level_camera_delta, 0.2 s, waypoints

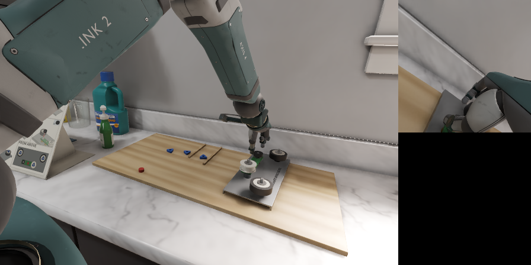R 214 288 665, 12 98 16, 62 -20 76, 21, tips 28 23 123, 15 76 125, 6 43 74. Base. Camera 362, 1 34 94, 100 -3 0

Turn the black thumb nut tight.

R472500480500498500506t484493501i500500500m500500499 B500500498
